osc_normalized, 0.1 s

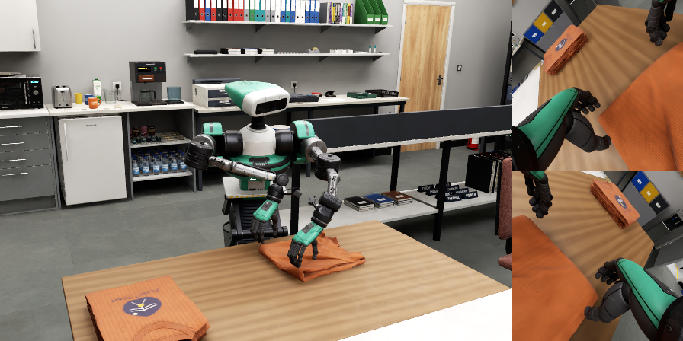R 470 -25 80, -6 8 -100, 60 -80 -10, 60, tips 15 9 124, 21 84 125, 4 84 125, -12 85 122, -28 87 109. L 675 65 77, -2 10 -99, -21 97 11, 61, tips 15 -9 124, 21 -84 125, 4 -84 125, -13 -85 122, -27 -87 109. Base. Camera 2194 -365 819, -95 16 -26, 16 99 1

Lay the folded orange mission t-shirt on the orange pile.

[0.000, 0.000, 0.000, 0.002, 0.002, -0.013, -0.26, 0.000, 0.000, 0.000, 0.000, 0.000, 0.000, 0.000, 0.000, 0.000, 0.000, 0.000, 0.000, 0.000, 0.000, 0.000, -0.001, -0.004, -0.002, 0.000, 0.000, 0.000, -0.25, 0.000, 0.000, 0.000, 0.000, 0.000, 0.000, 0.000, 0.000, 0.000, 0.000, 0.000, 0.000, 0.000, 0.000, 0.000, 0.000, 0.000, 0.000]
